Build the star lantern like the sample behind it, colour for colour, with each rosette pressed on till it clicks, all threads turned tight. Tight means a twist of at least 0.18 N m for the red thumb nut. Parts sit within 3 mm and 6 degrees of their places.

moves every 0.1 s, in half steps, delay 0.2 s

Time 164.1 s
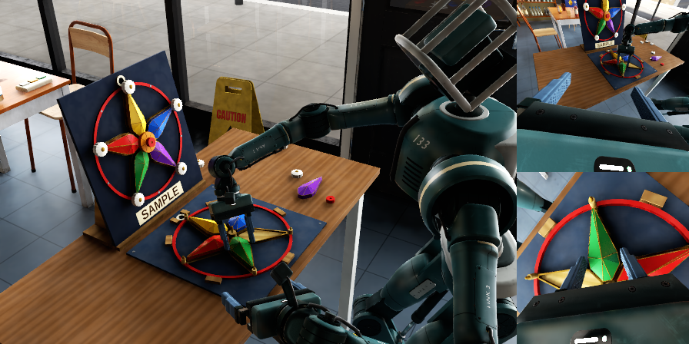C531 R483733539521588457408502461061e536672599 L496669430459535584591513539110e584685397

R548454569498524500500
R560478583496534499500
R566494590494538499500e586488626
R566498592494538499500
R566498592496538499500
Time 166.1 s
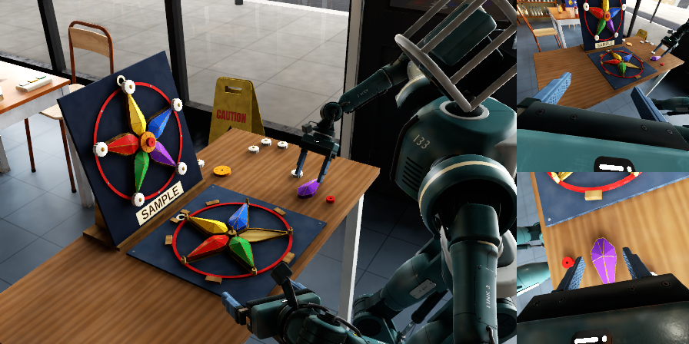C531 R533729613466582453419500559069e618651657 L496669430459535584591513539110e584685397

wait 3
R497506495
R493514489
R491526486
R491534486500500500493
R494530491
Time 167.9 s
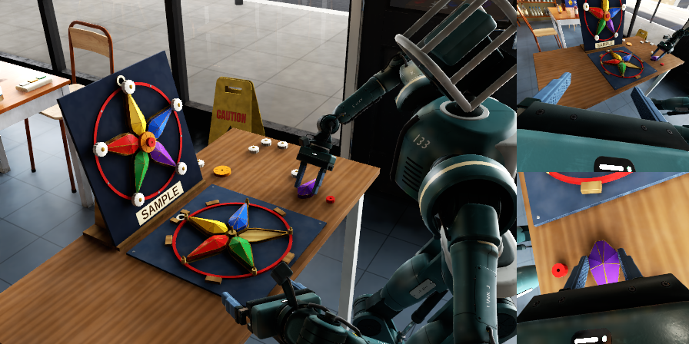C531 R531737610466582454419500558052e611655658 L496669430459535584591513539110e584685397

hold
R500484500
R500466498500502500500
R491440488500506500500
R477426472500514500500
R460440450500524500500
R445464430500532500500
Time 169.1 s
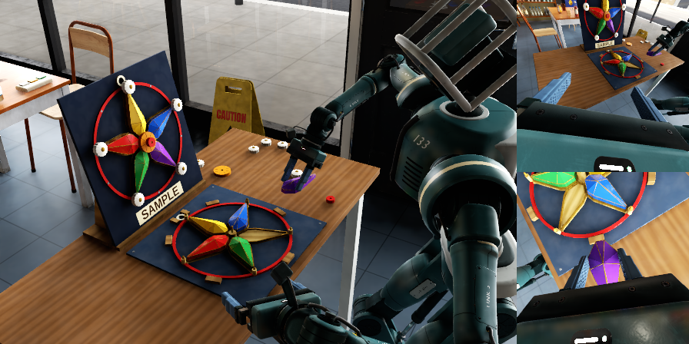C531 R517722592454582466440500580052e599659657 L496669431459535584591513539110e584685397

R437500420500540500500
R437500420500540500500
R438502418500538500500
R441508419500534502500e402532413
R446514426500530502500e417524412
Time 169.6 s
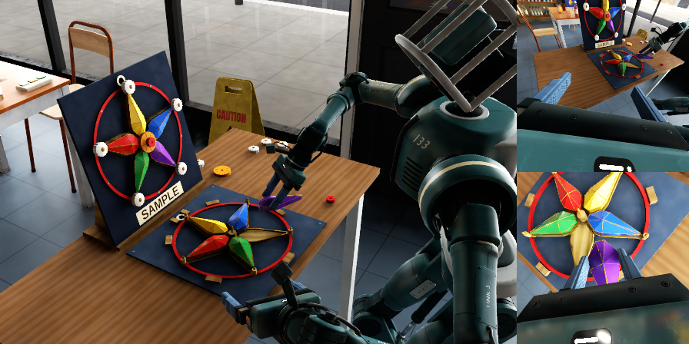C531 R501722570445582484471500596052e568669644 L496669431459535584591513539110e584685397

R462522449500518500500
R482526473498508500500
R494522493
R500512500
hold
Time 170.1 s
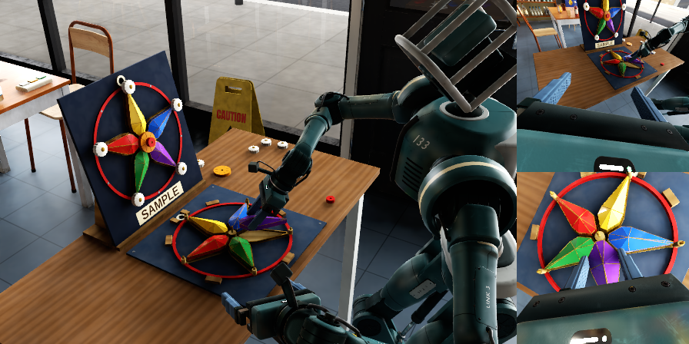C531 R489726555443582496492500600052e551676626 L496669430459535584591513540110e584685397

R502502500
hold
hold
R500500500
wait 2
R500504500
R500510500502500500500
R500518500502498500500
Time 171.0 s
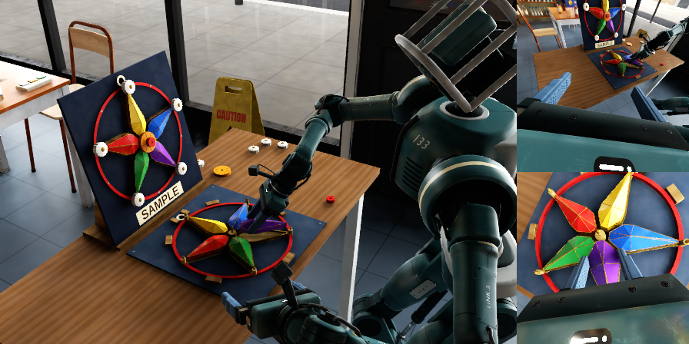C531 R489728555443582496492500600052e551677626 L496669430459535584591513539110e584685397

R498522500
R498522500
R500518500
R500514500
R500510500
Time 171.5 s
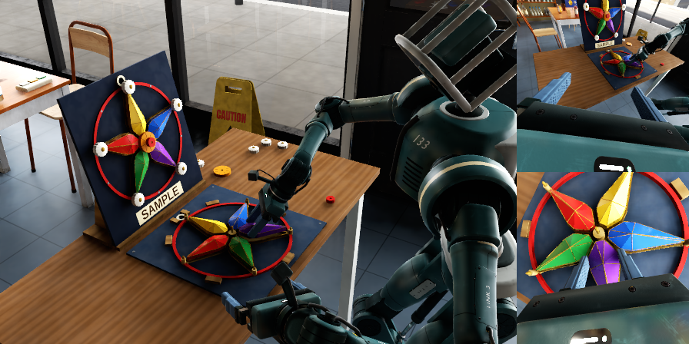C531 R489732555443582496492499600052e551678625 L496669431459535584591513539110e584685397

R500506500
R500504500500500500510
R500502500500500500509
hold
hold
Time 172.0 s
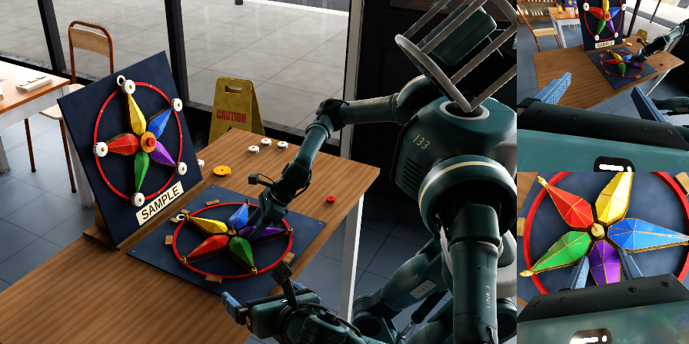C531 R489735555443582496492499600057e552680625 L496669430459535584591513539110e584685397

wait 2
R500484500
R501466504
R511444522500502500500
R524436544500506500492
R537452574500512500500e540464557
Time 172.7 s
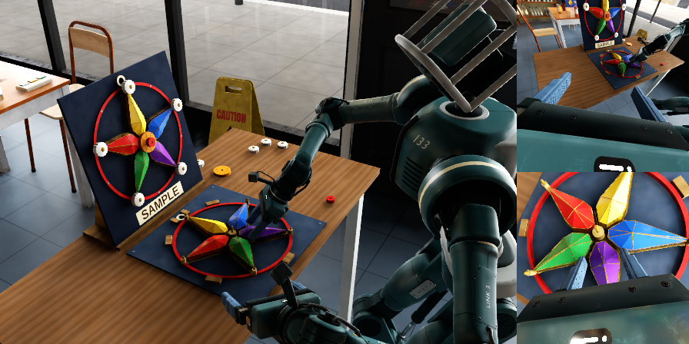C531 R489732555443582496492499600061e551678625 L496669430459535584591513539110e584685397

R548476592500518500500
R554494603502520498500
R554498603500520500500
R554500603500520500500
R554500603500522500500
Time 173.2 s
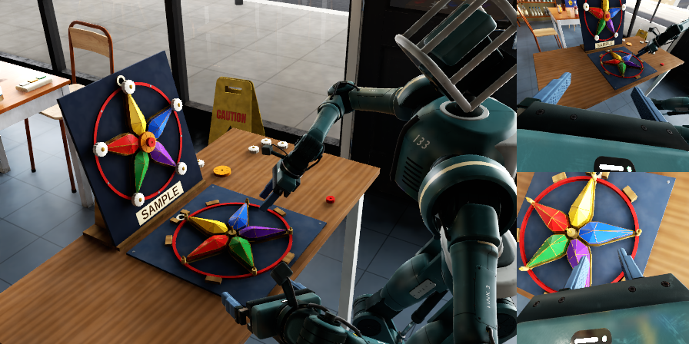C531 R499722574443582503503499600053e563671640 L496669431459535584591513539110e584685397

R554500603500522500500
R554500603500520500500
R554500603502520498500
R554500603502520498500
R556500602500522500500
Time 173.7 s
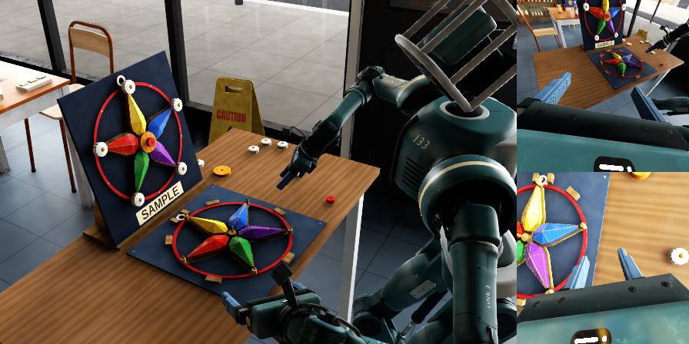C531 R513722601444582513522500598053e588665654 L496669430459535584591513539110e584685397

R554502603500520500500
R547514600500518500500
R536526594500516500500
R517534564500510500500
R499536531
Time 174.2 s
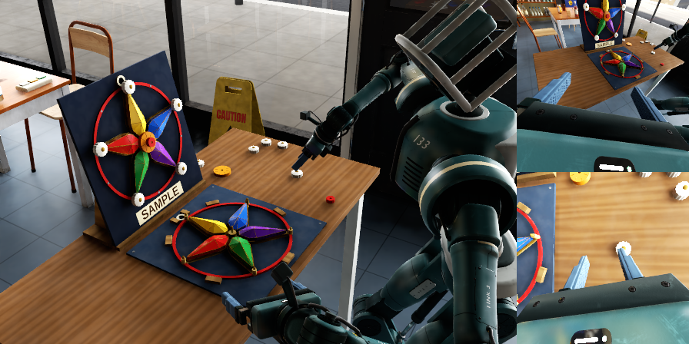C531 R527723628447582523539500592053e613653658 L496669430459535584591513539110e584685397

R492528510
R495514503
R498504500
hold
hold
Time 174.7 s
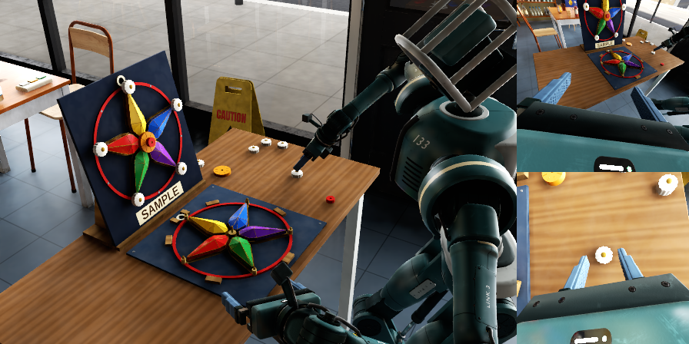C531 R528730637448582525543500590053e615652657 L496669431459535584591513539110e584685397

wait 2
R496506501
R490516502
R487528505500502500500
R487534507500502500493
R491530504
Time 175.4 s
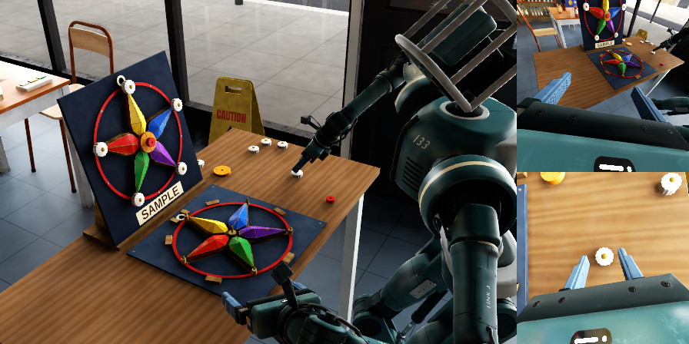C531 R527732638448582525543500590053e614653658 L496669430459535584591513539110e584685397

R496522501
R498512502
R500508500
hold
hold
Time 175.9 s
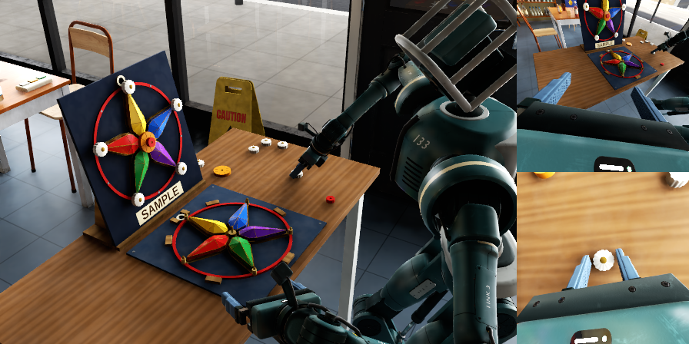C531 R525738639448582525544500590046e610656658 L496669430459535584591513539110e584685397

hold
R500500500500500500481
hold
hold
hold
hold
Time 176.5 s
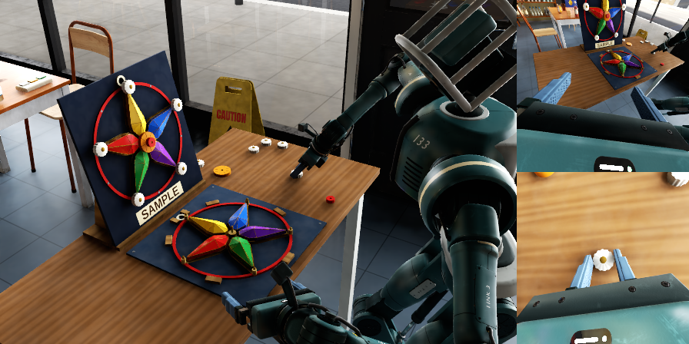C531 R525738638448582525544500590037e610657658 L496669430459535584591513539110e584685397

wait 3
R500482500
R500462498
R498436484
R500422465
R501436432
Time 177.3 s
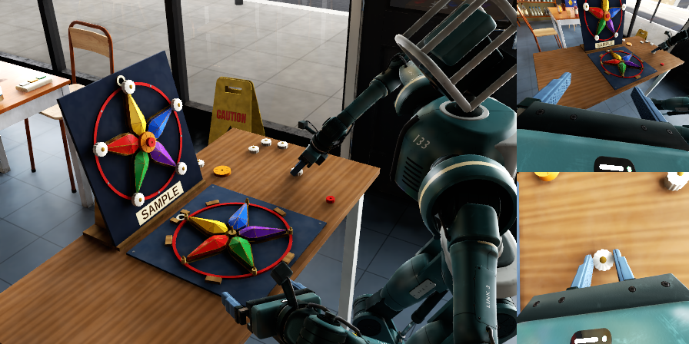C531 R525735638448582525544500590037e611655658 L496669431459535584591513539110e584685397

R501464405
R499486387500494500500e430534498
R500496381500486500500e421534493
R499498379500476500500
R502502381500470500500
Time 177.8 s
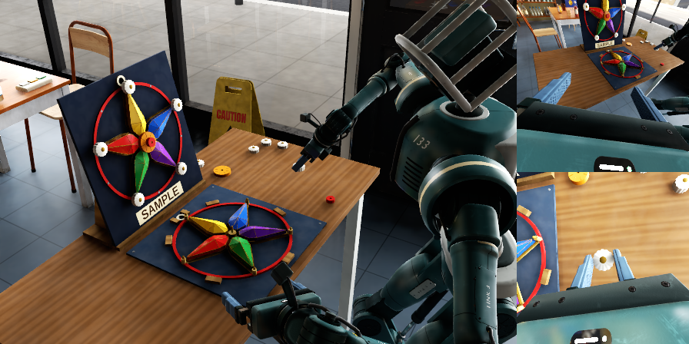C531 R526722619448582525542500591037e605658657 L496669430459535584591513539110e584685397

R502502381498468500500
R501500379498468500500
R501500379500468500500e406542456
R501502379500470500500e404540446
R498506382500470500500e408538437
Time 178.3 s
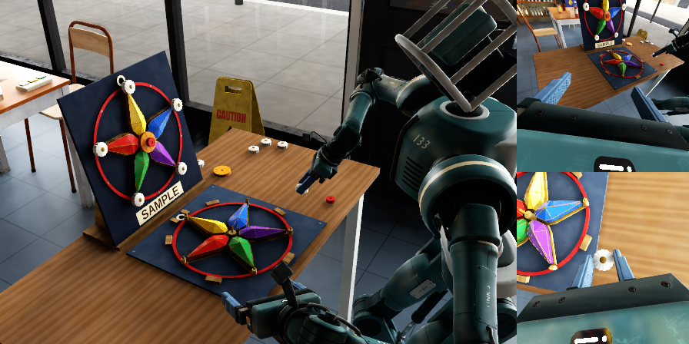C531 R526722588443582511518500598037e583668652 L496669431459535584591513539110e584685397

R496510390500472498500
R488520421498480500500
R484528456
R486524483500498500500
R493512495
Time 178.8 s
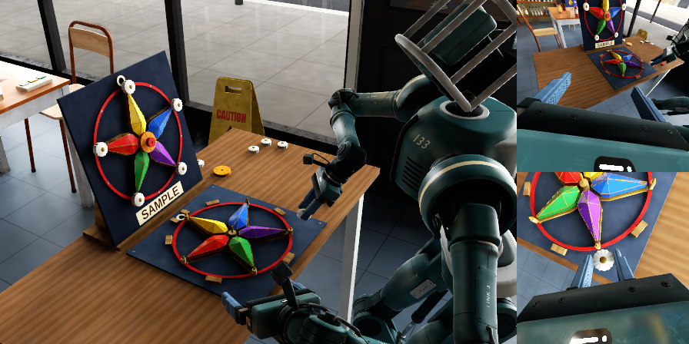C531 R525724559443582497494499600037e562678636 L496669430459535584591513540110e585685397

hold
R498502502
R498500500
hold
hold
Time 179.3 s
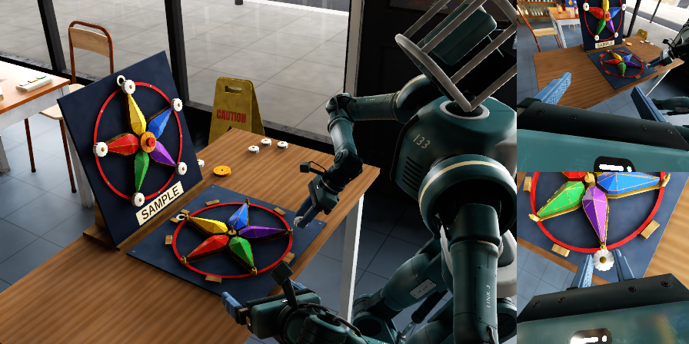C531 R523727557443582496493499600037e561680634 L496669430459535584591513539110e585685397

R494500499
R485502499
R473504500
R467504501
R473510500
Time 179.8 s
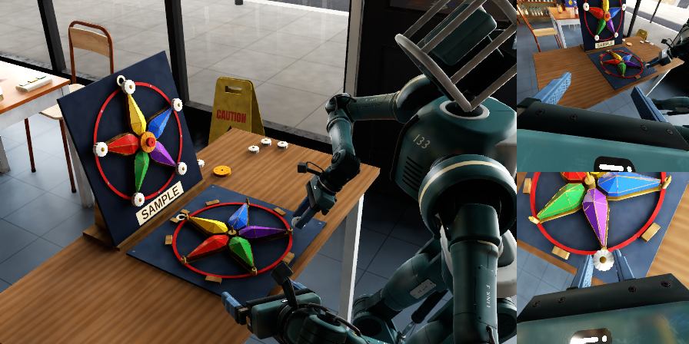C531 R521728557443582496493499600037e560680634 L496669430459535584591513539110e585685397

R484514500
R494516499
R498514500
R500510500
R500506500
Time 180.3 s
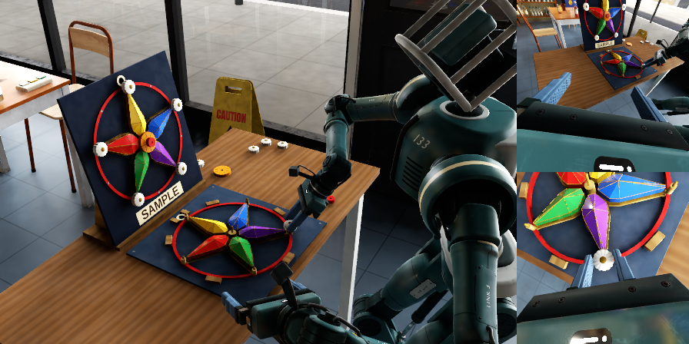C531 R516731557443582496493499600037e560681633 L496669430459535584591513539110e585685397

R500504500
hold
hold
R500506500
R500512500
R500516500
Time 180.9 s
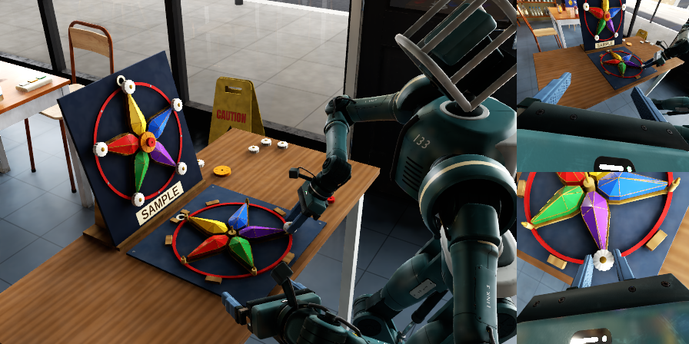C531 R516732557443582496493499600037e560681633 L496669430459535584591513539110e585685397

R500520500
hold
hold
R500510500e496496501
R500500500
R500496500
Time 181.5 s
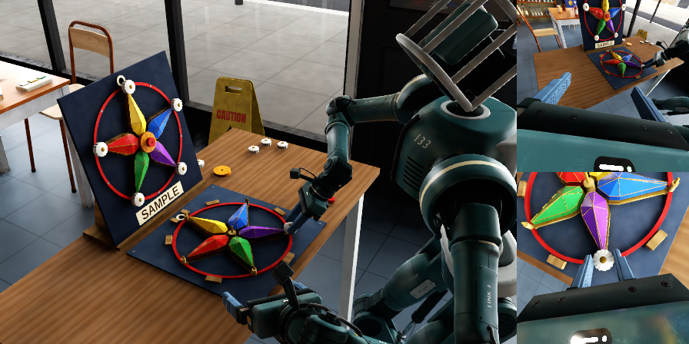C531 R516732557441581496493499600037e560682633 L497669430458535584591513539110e585685397

R498492500
hold
R500494500
R500496500
hold
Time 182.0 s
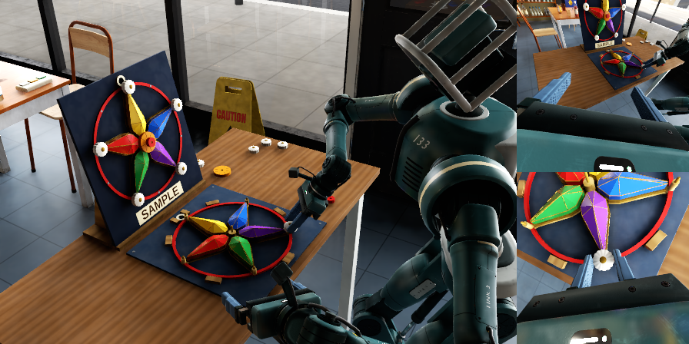C531 R516731557443582496493499600037e559681633 L496669430459535584591513539110e584685397

hold
R500502500
R500506500
R500506500
R500504500500500500511
hold
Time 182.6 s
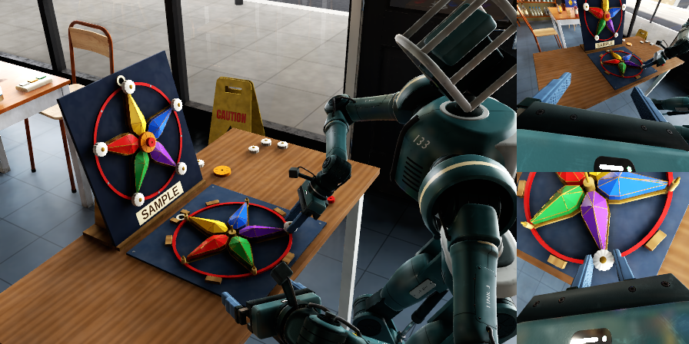C531 R516732557443582496493499600037e560681633 L496669430459535584591513539110e584685397

hold
hold
hold
hold
R500484500
R499468506
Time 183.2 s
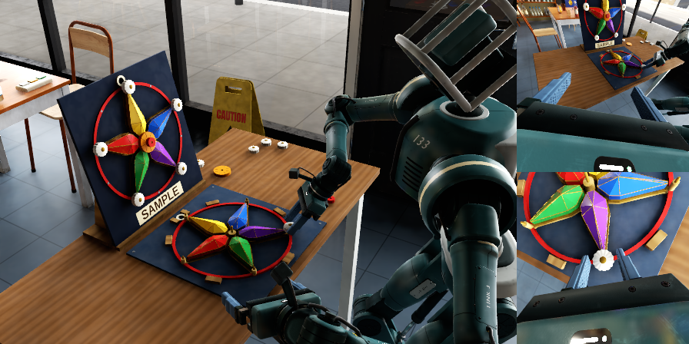C531 R516732557443582496493499600048e560681633 L496669430459535584591513539110e584685397

R499454533500502500500
R502454563500506500506
R504466589498512502500e561454560
R504486606500518502500
R503496614500524502500
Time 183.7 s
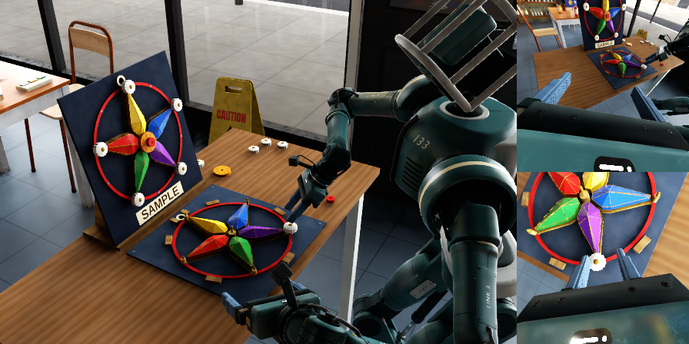C531 R516724564443582497494499600052e563676638 L496669430459535584591513539110e584685397

R503500614500526502500
R505500614500524502500
R505502614500524502500
R504500616500526502500
R504500616500526502500
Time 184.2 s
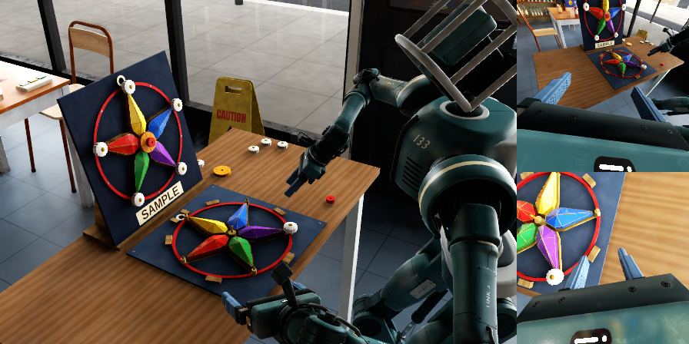C531 R517722592442581509514500599054e585666653 L496669430459535584591513539110e584685397

R506500616500524502500
R506500616503524503500
R505500614502526502500
R505500614500526502500
R505500614500524502500
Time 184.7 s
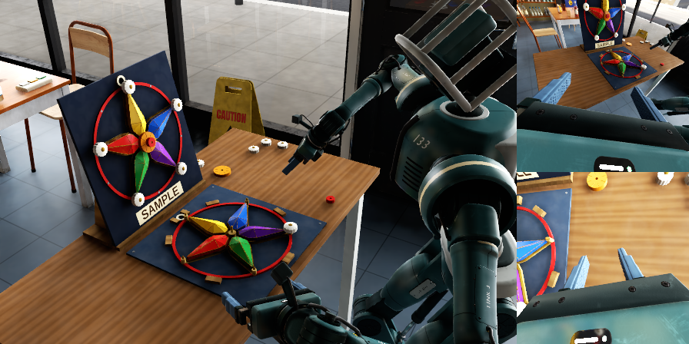C531 R518722623443579522536500593054e604658657 L496669430459535584591513539110e584685397

R508500615502524502500
R507500613502524502500
R505500614503526503500
R505500614503526503500
R505504614502524502500
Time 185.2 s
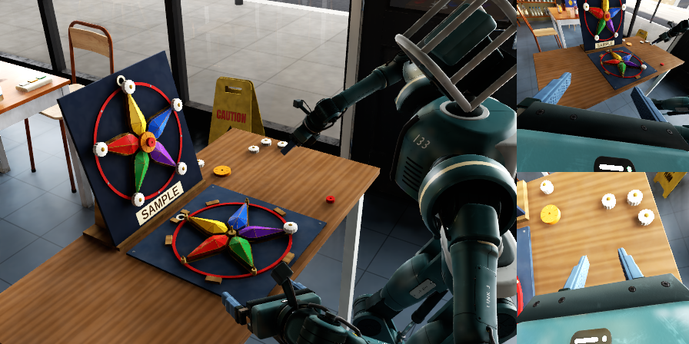C531 R519722653449578535556500583054e614652658 L496669430459535584591513539110e584685397

R499518605502518502500
R494532592502514502500
R491538559500508500500
R490534529
R492522508
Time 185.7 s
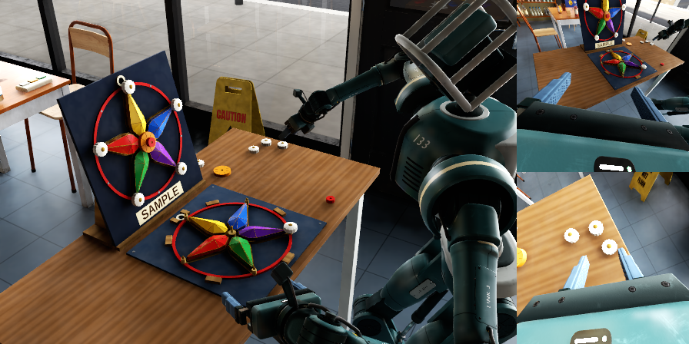C531 R519725681455577545571500571054e613653658 L496669430459535584591513539110e584685397

R495512503
hold
hold
hold
hold
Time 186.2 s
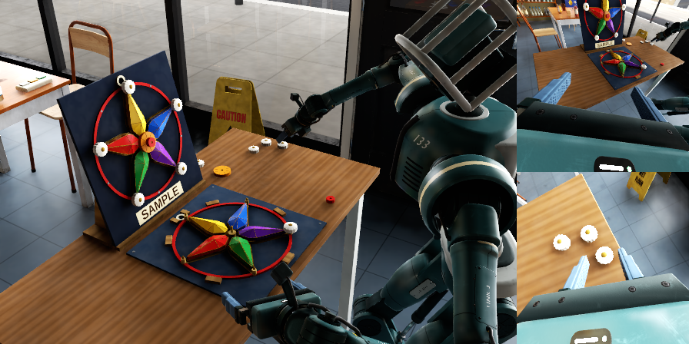C531 R518730685455577546571500570054e610655658 L496669430459535584591513539110e584685397

hold
R497506503
R492512508
R489524513502500502500
R489530513502500502493
R494528510
R497520505
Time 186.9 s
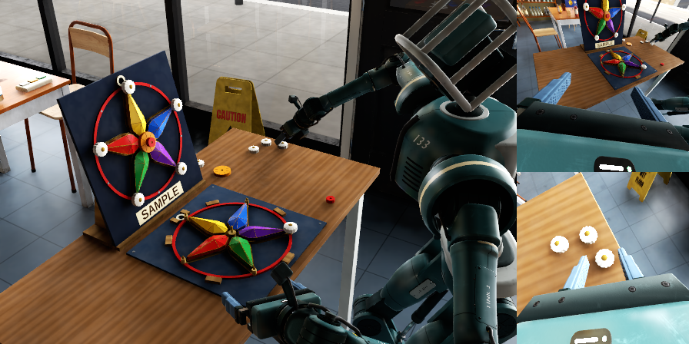C531 R516734687455576546571500570054e608657658 L496669430459535584591513539110e584685397

R498512502
R498508500
hold
hold
hold
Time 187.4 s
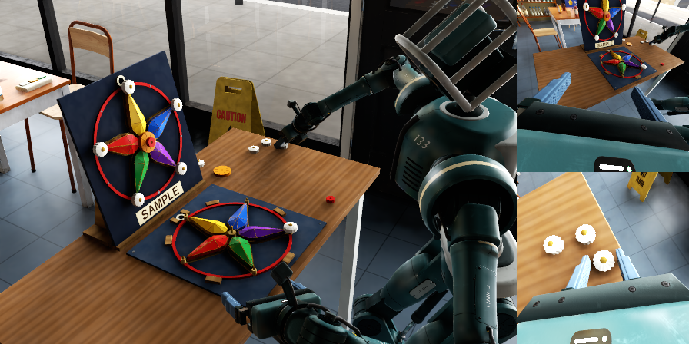C531 R515738688455576546571500570047e605659657 L496669430459535584591513539110e584685397

R500500500500500500481
hold
hold
hold
hold
hold
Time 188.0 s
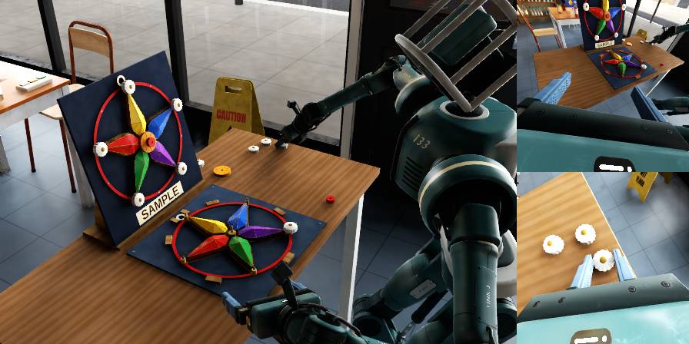C531 R515738688455576546571500570037e605659657 L496669430459535584591513539110e584685397

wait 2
R500482500
R500462498
R498434484
R496422464500496500500
R492436430500488500500
R488464402500482500500
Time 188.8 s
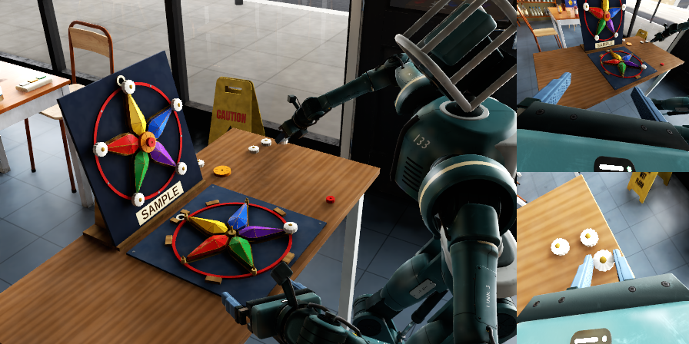C531 R515731686455576546571500570037e608657658 L496669431459535584591513539110e584685397

R484484387500476500500
R486496382498474500500
R487502380498474500500
R487502380500474498500
R485500380500472498500
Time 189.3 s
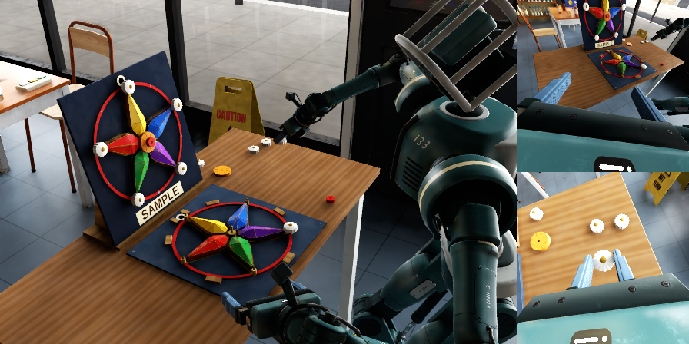C531 R512721662447576538559500581037e610654658 L496669430459535584591513539110e584685397

R485500380498472500500
R488500382498472500500
R489500381500474500500e454522494
R487500380500474500500
R487500380498472500500
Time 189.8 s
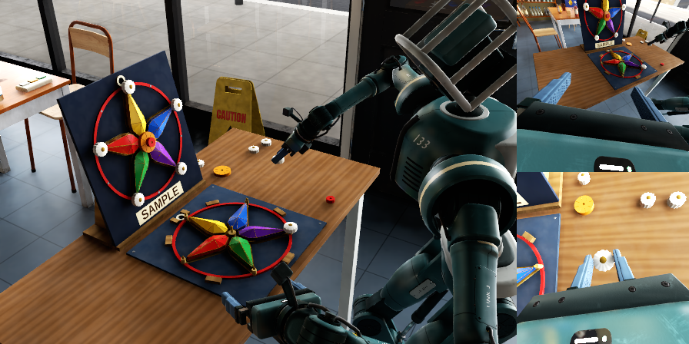C531 R509721631440576524537500593037e603660657 L496669430459535584591513539110e584685397

R489502379498472500500
R489500381500474500500
R488500382500474500500e425532470
R487500380500472500500
R489498379500472500500
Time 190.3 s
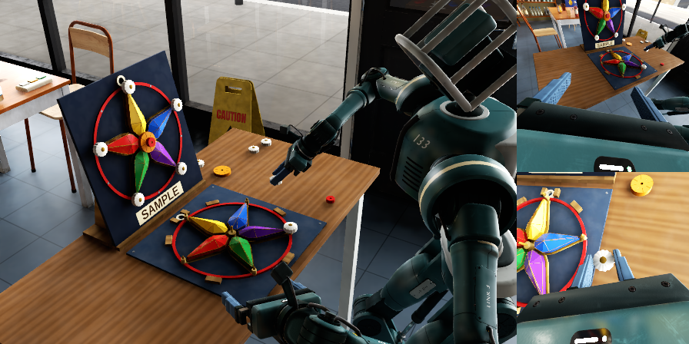C531 R506721599436576509514500599037e587668653 L496669431459535584591513539110e584685397

R489500381498474500500
R489500381498474500500
R489500381500472500500e427524439
R491498379500472500500e428518434
R491500379500472500500e433516429
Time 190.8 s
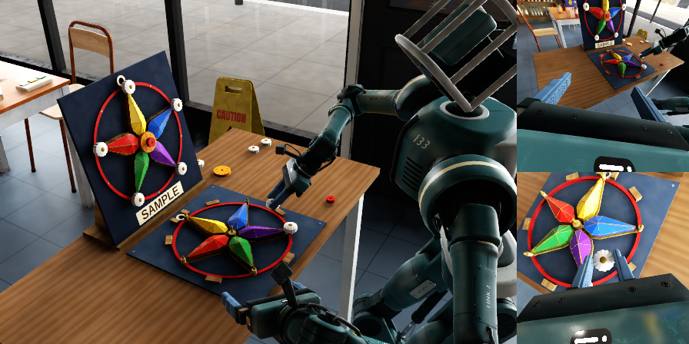C531 R503721568436576493490500599037e568677641 L496669431459535584591513539110e584685397

R491500381498474500500e440518425
R490500383498476500500e443514423
R488504386500480500500e448514415
R485510391500484500500e454512414
R482520420
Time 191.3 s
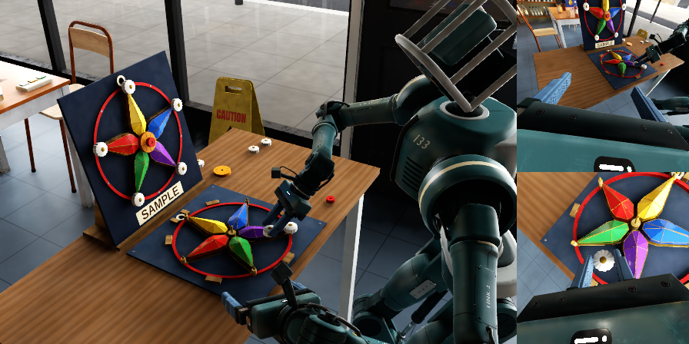C531 R501721536439576478466500594037e550682622 L496669431459535584591513540110e584685397

R482526455498496500500
R488522482
R493512495
R496504501
hold
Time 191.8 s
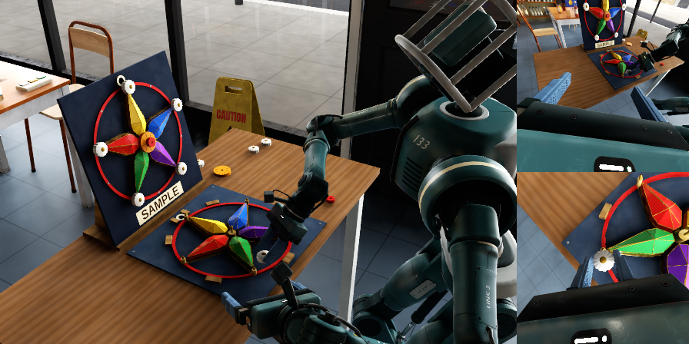C531 R497726518441576473459500591037e544685607 L496669431459535584591513539110e584685397

hold
R500502500
hold
R500500500
hold
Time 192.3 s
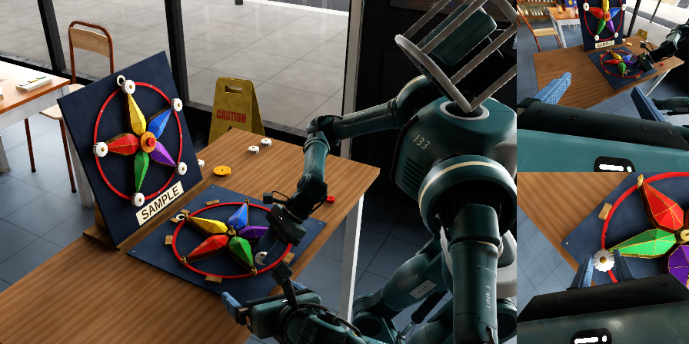C531 R497727518441576473459500591037e544685607 L496669430459535584591513539110e584685397

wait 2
R495502497
R488502494
R477504489
R472506486
R477512489502500502500
R487516495
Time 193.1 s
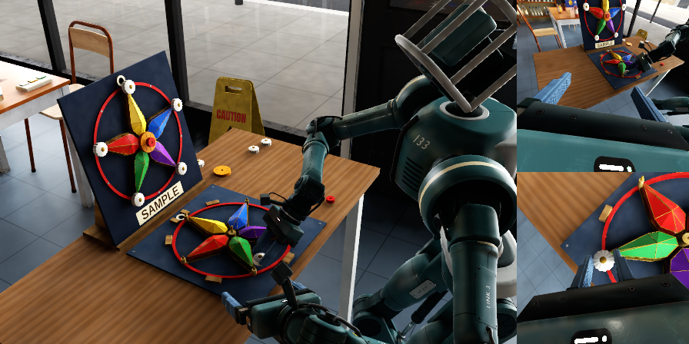C531 R494727517441576473459500591037e543685605 L496669431459535584591513539110e584685397

R495516497500500500500
R500514498
R500510500
R500506502
hold
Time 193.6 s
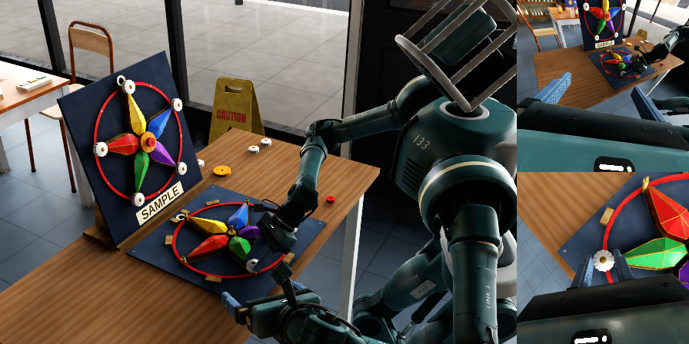C531 R491731516441576474459500591037e543686602 L496669431459535584591513539110e584685397

hold
R500500500
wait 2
R500506500
R500512500
R500516500
R500518500
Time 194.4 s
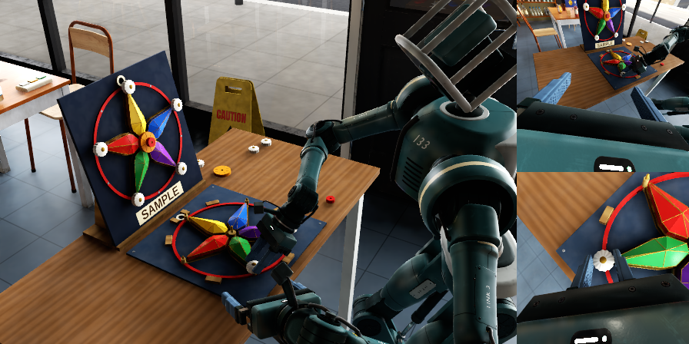C531 R491731516441576474459500591037e543687602 L496669430459535584591513539110e584685397

R500518502
hold
R500508502
R500500502
R500494500
R500492500
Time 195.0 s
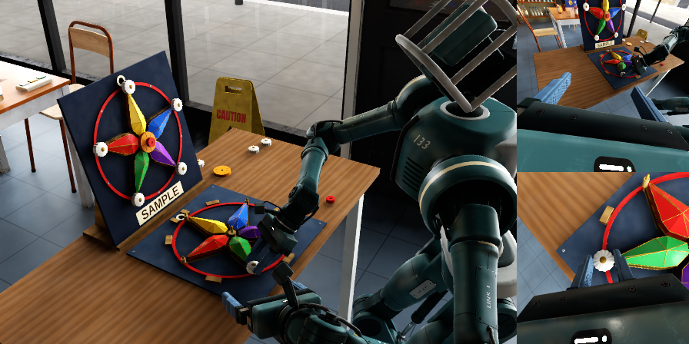C531 R491732516440576474459500591037e543687603 L496669430459535584591513540110e584685397

R498490500
hold
hold
hold
hold
